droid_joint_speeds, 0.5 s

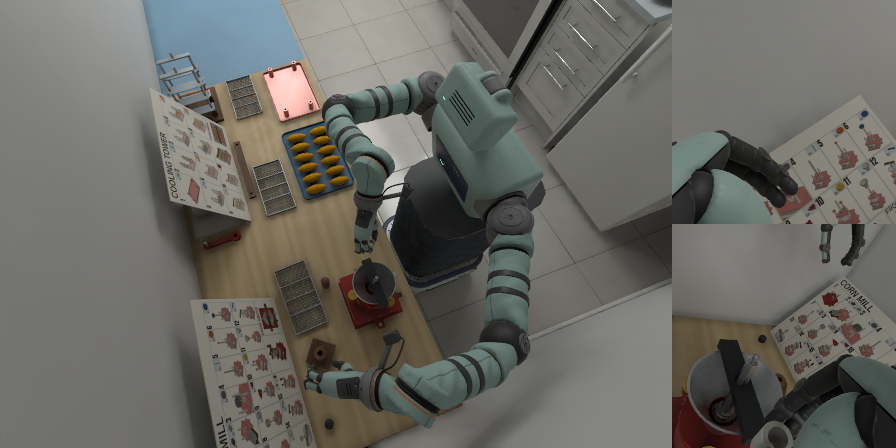R joints 114 25 -51 89 109 -96 85, 463 157 264, -17 19 -97, 77 64 -1, 17, tips 13 23 105, 18 52 106, 3 53 105. L joints 93 77 -33 63 121 -89 36, 658 383 340, 20 -37 -91, -97 8 -24, 32, tips 13 -17 104, 18 -61 105, 4 -62 106. Torso joints 147. Base. Camera 618 393 1047, -11 -37 -92, -94 35 -3

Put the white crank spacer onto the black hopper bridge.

[0.30, -0.41, -0.10, -0.69, -0.14, 0.02, 0.10, 0.98, -0.003, 0.000, 0.000, 0.000, 0.000, 0.000, 0.000, 0.000, 0.000, 0.00, 0.00, 0.00, 0.00, 0.00, 0.00, 0.00, 0.60, 0.000, 0.000, 0.000, 0.000, 0.000, 0.000, 0.000, 0.000, 0.000, 0.000, 0.000, 0.000, 0.000]
